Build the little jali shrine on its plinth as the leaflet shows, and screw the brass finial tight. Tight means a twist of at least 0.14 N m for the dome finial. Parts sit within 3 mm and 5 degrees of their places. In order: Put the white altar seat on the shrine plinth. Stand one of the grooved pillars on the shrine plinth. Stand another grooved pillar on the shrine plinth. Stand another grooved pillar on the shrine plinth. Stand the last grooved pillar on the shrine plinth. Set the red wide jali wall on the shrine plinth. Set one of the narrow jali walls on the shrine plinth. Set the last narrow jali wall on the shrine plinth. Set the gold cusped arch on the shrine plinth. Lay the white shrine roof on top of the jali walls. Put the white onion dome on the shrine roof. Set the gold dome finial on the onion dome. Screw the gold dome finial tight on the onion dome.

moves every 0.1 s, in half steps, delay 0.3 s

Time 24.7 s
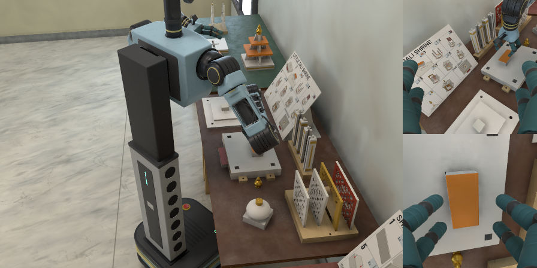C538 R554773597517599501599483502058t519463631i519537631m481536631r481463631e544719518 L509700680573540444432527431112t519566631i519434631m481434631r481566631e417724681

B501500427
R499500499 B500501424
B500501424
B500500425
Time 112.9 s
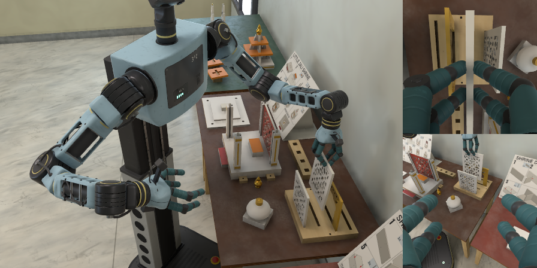C538 R485681427573544553558500419070t519457631i519543631m481543631r481457631e392682448 L600726506499598482400497491001t519509630i519491630m481492631r481509631e554694572

Re497494497 L500388503e554426511
L499410504e541438508
L499442504e526458504
hold
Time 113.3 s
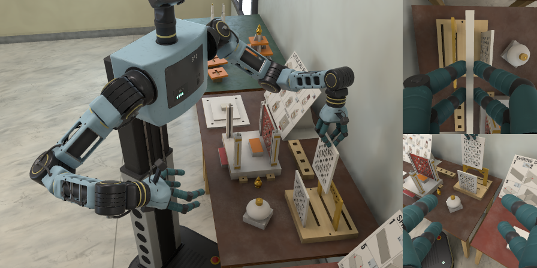C538 R485681427573544553558500419070t519457631i519543631m481543631r481457631e392682448 L600705506499598482400497491001t519509630i519491630m481492631r481509631e563683574

hold
hold
hold
hold
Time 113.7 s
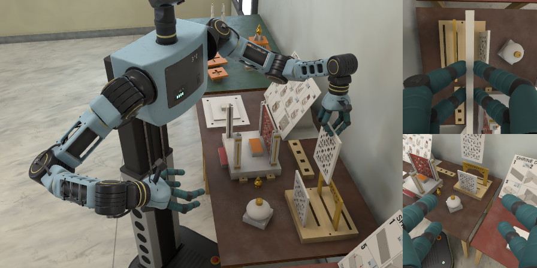C538 R485681427573544553558500419070t519457631i519543631m481543631r481457631e391682448 L600698506498598483400496491001t519509630i519491630m481492631r481509630e566678575

B498497500
B491488499
B482476499
B475465499
B470457498
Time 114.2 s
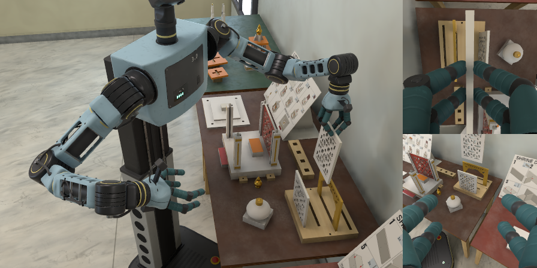C538 R484681427573544553558500419070t519457631i519543631m481543631r481457631e389682447 L600698506498598482400496491001t519509630i519491630m481492631r481509630e564678574

B467454497
B468456498
B473463498
B480473499
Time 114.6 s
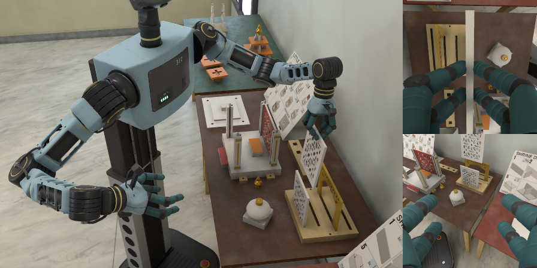C538 R464681420573544552558500418070t519457631i519543631m481543631r481457631e368682441 L580698498498598482400496492001t519509630i519491630m481492631r481509630e544678566

B489485499
hold
hold
hold
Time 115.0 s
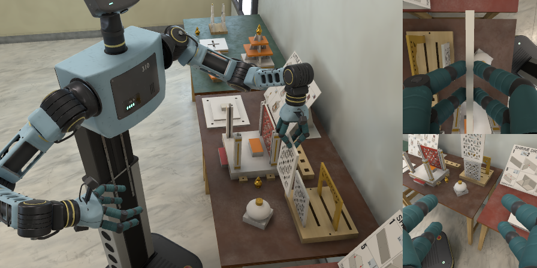C538 R446681414574543552558500418070t519457631i519543631m481543631r481457631e353681435 L562698491498598483400497492001t519509630i519491630m481492631r481509630e530678561

hold
hold
hold
hold
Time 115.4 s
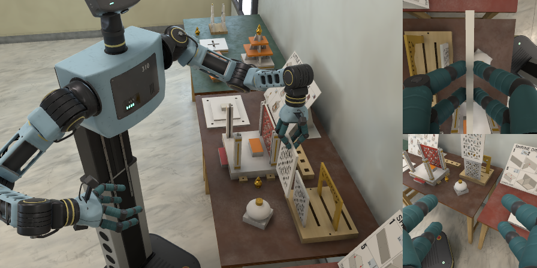C538 R448681414573544552558500418070t519457631i519543631m481543631r481457631e353681435 L564699491497598482400496492001t519509630i519491630m481492631r481509630e530678560

hold
hold
Le508488510
Le518466527
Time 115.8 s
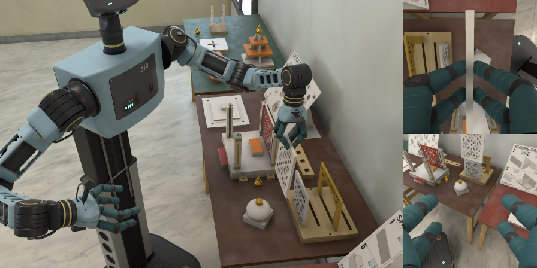C538 R446681414574543552557500418070t519457631i519543631m481543631r481457631e353681435 L563698491498598482400496492001t519509630i519491630m481492631r481509630e530678560

Le527444538
Le529430545
L499498504e528422544
Le525420538
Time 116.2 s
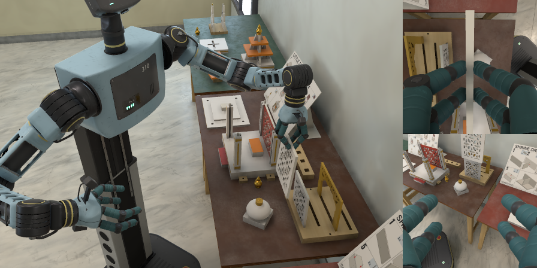C538 R447681414574544552558500418070t519457631i519543631m481543631r481457631e353682435 L563698491498598483400496492001t519509630i519491630m481492631r481509630e531677562

Le520418532
Le516418528
Le512420519
hold
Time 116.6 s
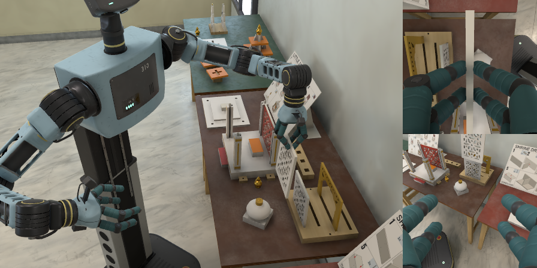C538 R447681414574544552558500418070t519457631i519543631m481543631r481457631e353682435 L563698491498599483400497493001t519509630i519491630m481492631r481509630e536662570

hold
hold
hold
hold
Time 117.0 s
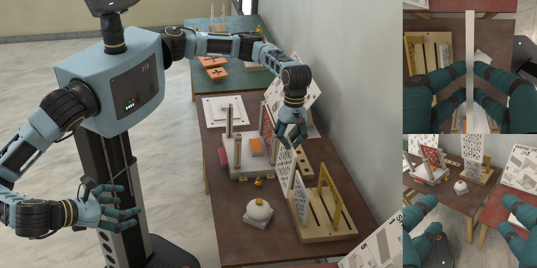C538 R446681414574544552558500418070t519457631i519543631m481543631r481457631e353682435 L563698491498598483400497492001t519509630i519491630m481492631r481509630e538652572

L495498520500490500500
L492498539500480500500
L488498562500466500500t500482490i500530479m500532477
L487498577500458500500
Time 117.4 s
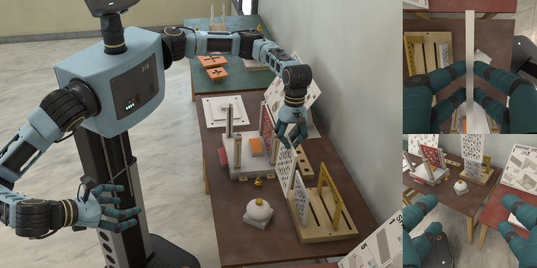C538 R447681414574544552558500418070t519457631i519543631m481543631r481457631e353682435 L563698491498598482400496492001t519509630i519491630m481492631r481509630e538652573

L485498586501452499500
L485498589501450499500
L482498589503448500500
L482498589501448501500
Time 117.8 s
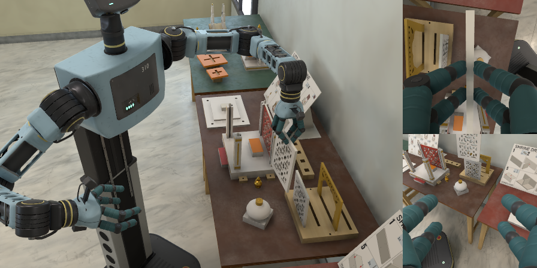C538 R446681414574544552558500418070t519457631i519543631m481543631r481457631e353682435 L561698501501598482404497474001t519509630i519491630m481492631r481509631e535651584

L482498589501448501500
L483498590501448501500
L483498590503450500500
L483498590503450500500
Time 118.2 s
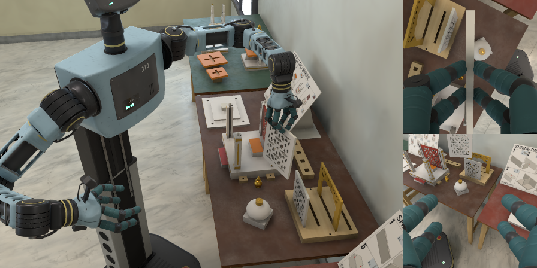C538 R447681414574544552558500418070t519457631i519543631m481543631r481457631e353682435 L559698513507598484413497450001t519509630i519491630m481492631r481509631e531650594

L483498587503450500500
L483498587501448501500
L483498587501448501500
L482498589503448500500
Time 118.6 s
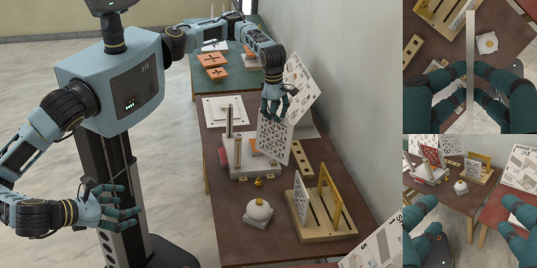C538 R447681414574544552558500418070t519457631i519543631m481543631r481457631e353682435 L557698527511599487431498427001t519509630i519491630m481492631r481509631e524648606

L482498589501448499500
L483498587501448499500
L483498587503448500500e436486544
L483498587501450501500e434486537
